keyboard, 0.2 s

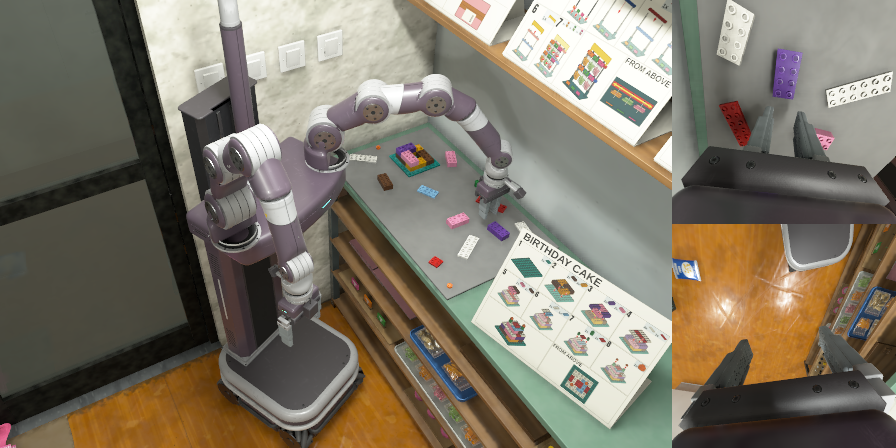R -105 1266 928, 0 100 0, 61 0 79, 94. L 443 1345 1409, 0 100 1, -85 0 -53, 30. Base. Camera 2231, -1 70 71, 100 2 0

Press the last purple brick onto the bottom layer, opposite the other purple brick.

L> d19 f3 s25 q1
